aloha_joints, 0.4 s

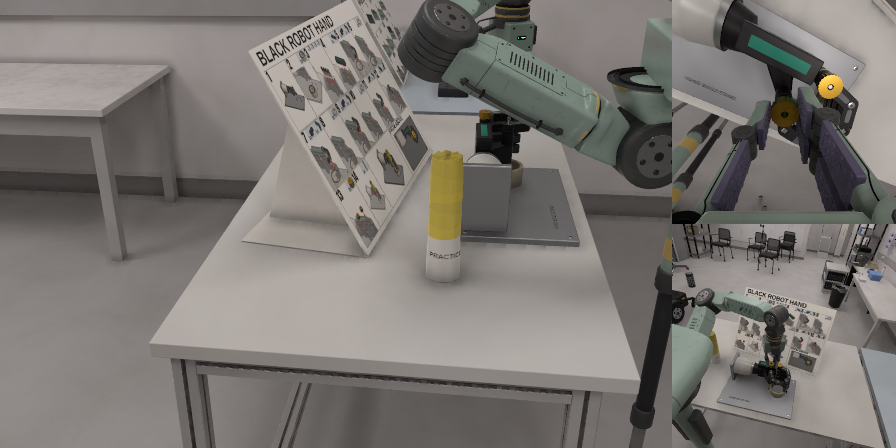R joints -12 115 64 119 56 99 -141, 422 -293 209, 1 1 -100, 43 -90 0, 24. Torso joints 620. Base. Camera 512 1155 609, 15 -89 -43, -99 -16 -2
[-0.214, 2.001, 1.114, 2.082, 0.970, 1.726, -2.461, 0.20, 0.620, 0.000, 0.000, 0.000]

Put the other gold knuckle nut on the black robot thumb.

[-0.198, 2.000, 1.135, 2.103, 0.978, 1.694, -2.561, 0.00, 0.619, 0.000, 0.000, 0.000]
